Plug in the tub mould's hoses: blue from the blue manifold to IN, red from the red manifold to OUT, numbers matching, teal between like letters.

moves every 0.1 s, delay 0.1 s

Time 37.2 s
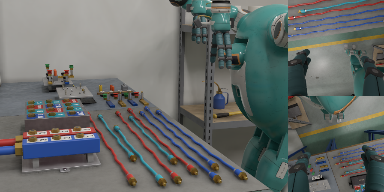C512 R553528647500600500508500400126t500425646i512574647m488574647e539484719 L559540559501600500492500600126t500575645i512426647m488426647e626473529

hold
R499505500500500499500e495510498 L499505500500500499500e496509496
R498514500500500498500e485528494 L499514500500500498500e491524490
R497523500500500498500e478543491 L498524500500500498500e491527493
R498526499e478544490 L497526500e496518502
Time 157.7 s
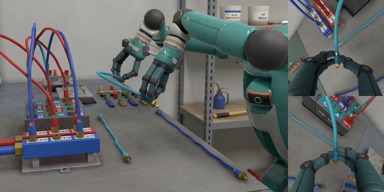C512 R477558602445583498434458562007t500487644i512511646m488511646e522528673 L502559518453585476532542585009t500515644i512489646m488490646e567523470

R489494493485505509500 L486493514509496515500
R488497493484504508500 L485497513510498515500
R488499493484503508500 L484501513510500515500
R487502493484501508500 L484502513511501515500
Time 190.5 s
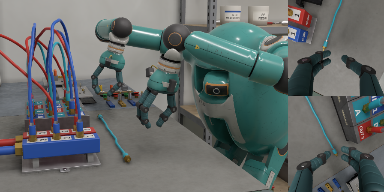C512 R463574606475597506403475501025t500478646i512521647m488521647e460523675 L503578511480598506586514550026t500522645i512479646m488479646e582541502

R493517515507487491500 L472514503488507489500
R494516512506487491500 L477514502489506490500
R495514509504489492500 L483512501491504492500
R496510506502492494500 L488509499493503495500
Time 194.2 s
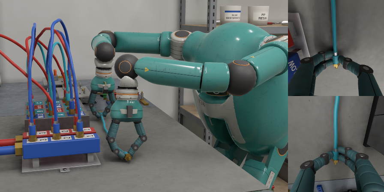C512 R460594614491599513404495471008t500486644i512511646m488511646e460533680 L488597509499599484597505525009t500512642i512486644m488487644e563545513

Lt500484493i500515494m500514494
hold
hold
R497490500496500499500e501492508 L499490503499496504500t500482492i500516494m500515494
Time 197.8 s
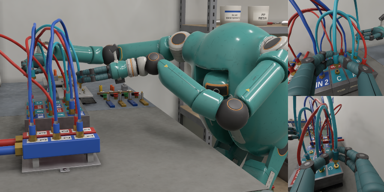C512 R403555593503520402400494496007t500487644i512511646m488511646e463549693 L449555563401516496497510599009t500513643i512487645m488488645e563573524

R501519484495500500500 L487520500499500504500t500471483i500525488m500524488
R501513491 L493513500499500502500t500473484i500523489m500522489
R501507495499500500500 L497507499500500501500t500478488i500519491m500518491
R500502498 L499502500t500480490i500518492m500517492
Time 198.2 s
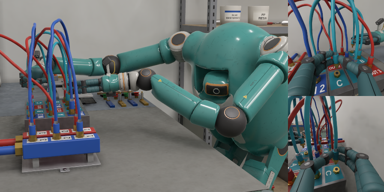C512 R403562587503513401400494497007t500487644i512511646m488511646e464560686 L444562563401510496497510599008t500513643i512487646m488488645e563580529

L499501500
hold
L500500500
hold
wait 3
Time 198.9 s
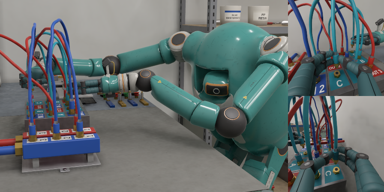C512 R403562586502513401400494497007t500487644i512511646m488511646e464560685 L443563562401510496497510599009t500513643i512487646m488488645e563581530

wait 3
R499506504501500501500 L502507500498500500500
R498512506503500502500 L503514500496500499500
R499512503 L501514500e503504499
R500507499 L498507500e500501500
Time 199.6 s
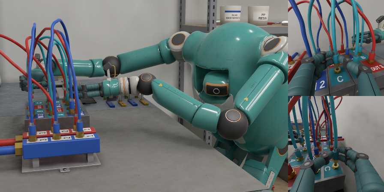C512 R403565588502516401400492497007t500487644i512511646m488511646e464561686 L444567562401511496497513599009t500513643i512487646m488488645e564582530

R500506497 L497505500e499501502
R500504496 L497504501e499501502
R501505497 L497505500
R500505498 L497504500
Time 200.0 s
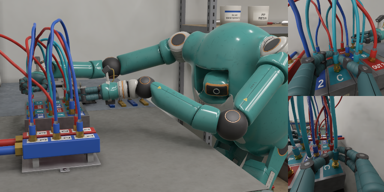C512 R403568587502516401400492496007t500487644i512511646m488511646e464562685 L443569563401511496497514599009t500513643i512487646m488488645e564583530

R500506499 L499505500
R500508499 L500507499
L499507499t500476487i500521491m500519491
R500507500 Lt500473485i500523489m500522489
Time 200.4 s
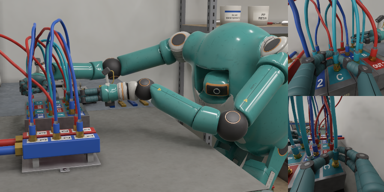C512 R403569586502515401400492497007t500487644i512511646m488511646e465563684 L443570563401510496497514599009t500513643i512487646m488488645e564584531

Lt500471482i500526487m500524487
Lt500471482
R500507499 L499506499
R499510499 L499509499
R499513500502500499500 L498513499500500498500
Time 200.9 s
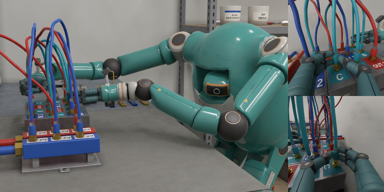C512 R403569587502515401400492497007t500487644i512511646m488511646e465563684 L443570563401510496497514599008t500512643i512486646m488488645e564584531

R499516499 L498515499
R499517499 L498516499
R499520499503500500500 L497519498501499497500
R499523498 L496522498501499496500
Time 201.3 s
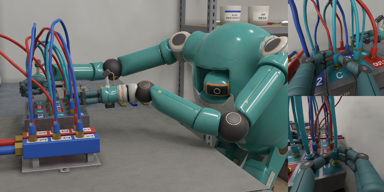C512 R403570586502515401400491497007t500487644i512511646m488511646e465564683 L443571563401509496497514599008t500512643i512486646m488488645e565585532

R499526498504500499500 L496525498
R499528498 L496525498501500496500e502503500
R499525498 L496525498
R499523498 L496523498
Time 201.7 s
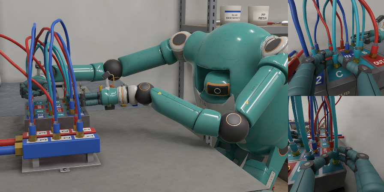C512 R403571587501515401400490498007t500487644i512512646m488512646e465565683 L443573563400509496497515599008t500512643i512485646m488488645e565585532

R499513499503499498500 L498513498501499496500
R499503501502499498500t500531481 L500502498501499498500t500472483i500527487m500525488
R499499501501499499500t500523487i500481490m500480490 L500498498t500480489i500520491m500518492
R499497501t500507497i500496497m500495497 L501496499t500495498i500506497m500504498
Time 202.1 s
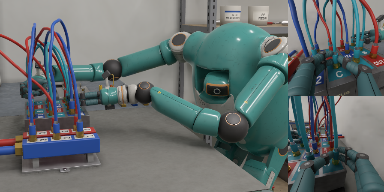C512 R403571587502516401400492496007t500487644i512511646m488511646e465564684 L443572563401510495497514599008t500512643i512486646m488488645e565585532

R500496501t500494501i500507500m500506500 L501496499500500500500t500507502i500496500m500494501
Rt500493501i500508500m500508500 Lt500508502i500494500m500492501
Rt500493502i500508501m500508501 Lt500508502i500494501m500492501
R500502500i500504500m500505500 Lt500505501m500496501
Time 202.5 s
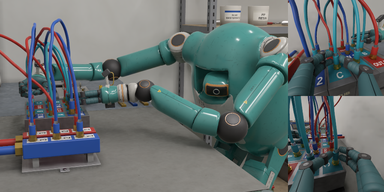C512 R403570587502516401400492496016t500483644i512516646m488515646e465564684 L443571562401510495497514599016t500517644i512484646m488484646e565585531

Rt500499500i500501500m500501500 Lt500501500i500499500
Lt500499500
R500502500
R500503500 L500502500m500501500
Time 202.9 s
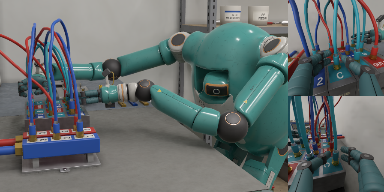C512 R403570587502516401400492496023t500479645i512520646m488519646e465564684 L443571562401511495497514599023t500521645i512481646m488480647e565585531

hold
R500502500
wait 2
R500500512503500500500 L510500500500500497500
R499498526507500500500e500485523 L521498501500500494500e508492485
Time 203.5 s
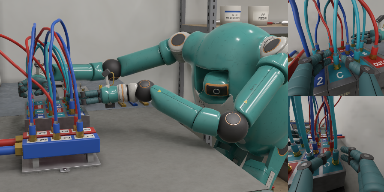C512 R403570587502516401400492496023t500479645i512519646m488519646e465564684 L443571562401511495497514599022t500520645i512481646m488481647e565585532

R499494536510500500500 L530495501501500491500e510487479
R499493542511500500500t500495500i500505500m500505500 L536493502501500489500t500504500i500496501m500495500e511486479
R502493546511500500500t500487500i500513500m500514500 L543494503500500488500t500513500i500487501m500487500e513488480
R507491549510500501500t500485500i500515500m500516500 L548492504500500489500t500516500i500484500m500484500e514489481
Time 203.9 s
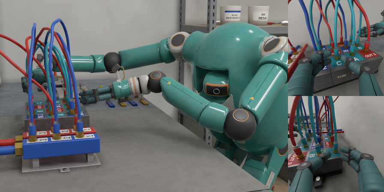C512 R402569601502529404400493496024t500479645i512520646m488520646e465556695 L455570563403523495498513599024t500521645i512480646m488480647e569580524

R514490549508500501500m500512500 L550491505500500491500e516492483
R519490546505500500500t500494500e518482541 L549490506500500494500e516495486
R519492538503500499500i500503500e519491534 L542492505e514497490
R517495529e515499525 L534494504501500498500i500499500
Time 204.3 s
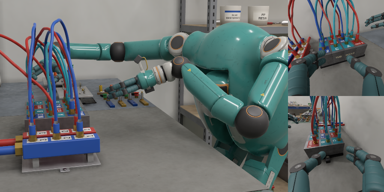C512 R408564623501540408400492495053t500464645i512534646m488535647e472546714 L477566565406535496500514599054t500536645i512465646m488465647e576577516

R514495521501499500500e514502519 L526495504
R511496516e511504514 L520496503
R506498510 L511498502
hold
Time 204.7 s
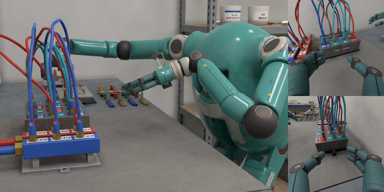C512 R415562633502542409400492495055t500463645i512535646m488535647e478546723 L489563567407536496501513599055t500537645i512465646m488465647e580576514

R500499500 L499499500
hold
hold
hold
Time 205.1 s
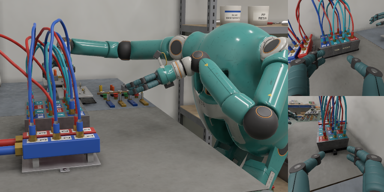C512 R415562634502542409400493494055t500463645i512535646m488535647e478547724 L490563567407537496501513599055t500537645i512465646m488465647e580577514

R499500500 L500500500
R499499500 L500499500
hold
hold
hold
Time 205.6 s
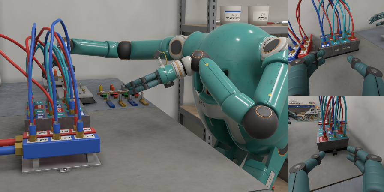C512 R415562634502542409400493494055t500463645i512535646m488535647e478546723 L490563567407537496501513599055t500537645i512465646m488465647e580576514

hold
hold
hold
hold
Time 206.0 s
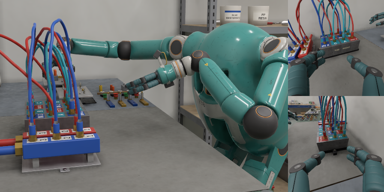C512 R415562634502542409400493494055t500463645i512535646m488535647e478546723 L490563567407537496501513599055t500537645i512465646m488465647e580576514

hold
hold
hold
hold
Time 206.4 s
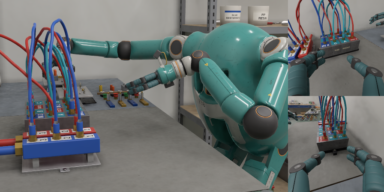C512 R415562634502542409400493494055t500463645i512535646m488535647e478546723 L490563567407537496501513599055t500537645i512465646m488465647e580576514

done
